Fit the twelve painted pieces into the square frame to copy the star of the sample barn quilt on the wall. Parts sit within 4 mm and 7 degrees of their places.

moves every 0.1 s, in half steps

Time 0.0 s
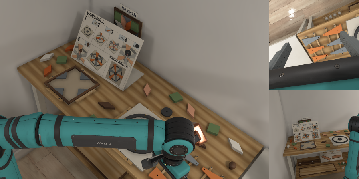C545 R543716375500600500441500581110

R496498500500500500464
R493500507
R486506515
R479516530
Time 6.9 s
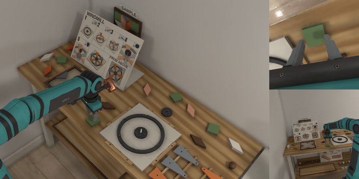C545 R470778486500600500437500578046

hold
hold
R500500498500500500520
R502506500500494500500
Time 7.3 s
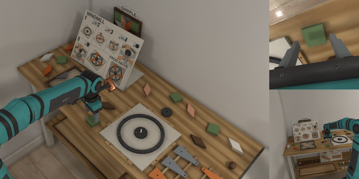C545 R470778486500600500437500578067

R504516502500490500500
R504524504500490500500
R502528502502492500500
R500530500
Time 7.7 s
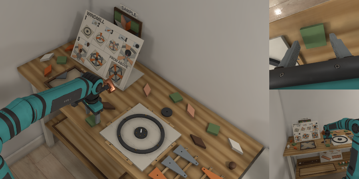C545 R470782487500600500433500575067

R498532498
R500526498
R500518498
hold
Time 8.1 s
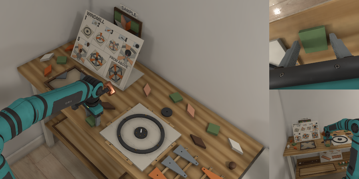C545 R470786487500600500433500574067

hold
R498500500
R498500500500500500480
hold
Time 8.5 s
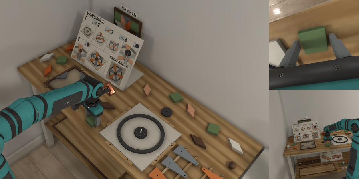C545 R470787487500600500433500574055

R498498498
hold
R500496498
R500486498500500500493
R500472498500500500504
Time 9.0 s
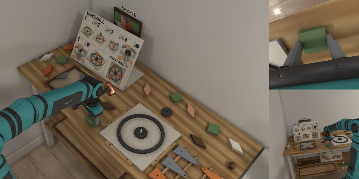C545 R470786487500600500433500574053

R498456498
R498446498
R498456498
R500472498
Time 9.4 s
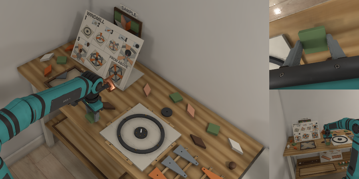C545 R470779487500600500433500574053

hold
hold
hold
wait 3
R496488504
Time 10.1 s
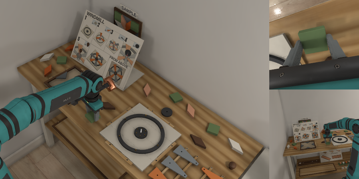C545 R470778487500600500433500574053

R491480509500498498500
R478474522
R464474537500498500500
R448480555500496500500
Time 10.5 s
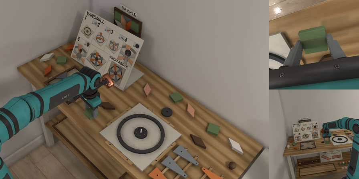C545 R468775490501600500432500574053

R436486572
R423492589500496500500
R412496600500496502500
R407498607
